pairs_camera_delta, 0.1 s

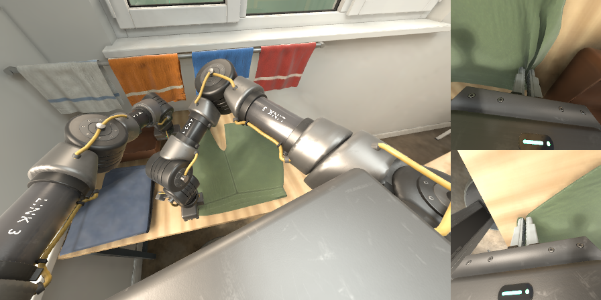R -118 227 575, 0 61 80, -20 -78 59, 4. L -266 -42 779, -5 40 91, -98 15 -12, 7. Base. Head -25 53. Camera 609, 0 -61 -79

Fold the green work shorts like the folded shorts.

R: position x=+3 y=-4 z=-8 rotation rx=+0.0 ry=-0.9 rz=-1.2 grip=+2 | L: position x=+1 y=-4 z=-10 rotation rx=+2.0 ry=-1.0 rz=-0.5 grip=-1 | base forward=+0 left=+0 turn_left=+0.0
